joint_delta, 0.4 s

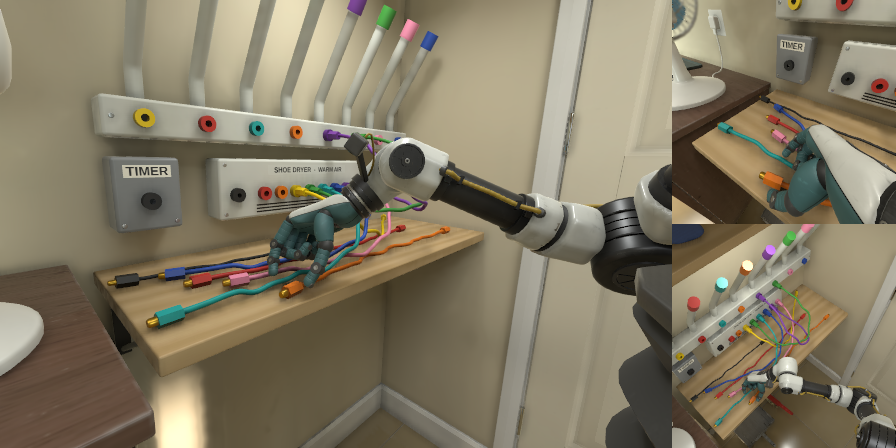R joints 7 39 118 50 -64 35, 498 -275 810, 9 52 -85, 99 -12 3, 33, tips 15 14 124, 15 80 125, 6 44 74, -10 40 66, -22 39 60. Torso joints 255. Base. Camera 258 113 979, 40 -90 -20, -91 -41 3

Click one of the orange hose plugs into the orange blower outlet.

R496524489552522496480t500513500i500486500l500500500 B500500500
